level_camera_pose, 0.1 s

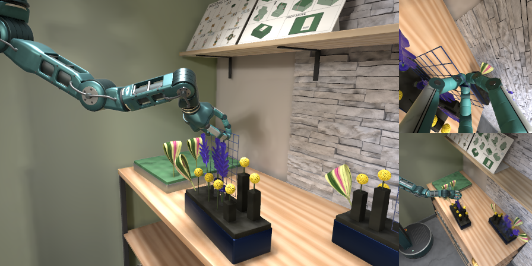R 89 189 872, 76 57 32, 62 -48 -62, 0, tips 0 -7 152, 7 4 153, -7 4 152. Base. Camera 489, 0 21 98, 100 -1 0
R522547468576557532562452438000t500500500i500500500m500500500 B500500500

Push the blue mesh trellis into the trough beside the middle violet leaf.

R522548468575557532563453438015t500491500i506504500m492504501
